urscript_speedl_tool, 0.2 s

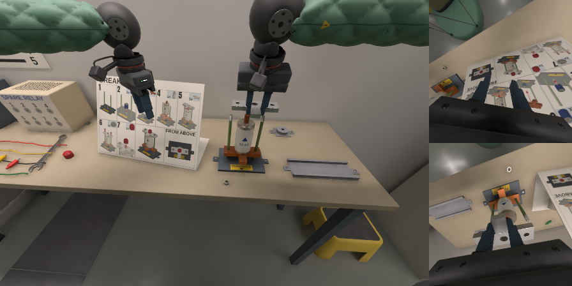R 114 213 395, 4 98 21, -99 1 13, 27. L -212 240 435, 0 100 0, -72 0 69, 42. Camera 453, 0 64 76, 100 0 0

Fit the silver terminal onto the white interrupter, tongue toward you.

speedl(in_tool([0.014, 0.057, 0.037, -0.06, 0.01, -0.26]), a=5) # right
rq_move(254) # right
speedl(in_tool([0.001, 0.001, 0.000, 0.00, 0.00, 0.00]), a=5) # left
rq_move(157) # left
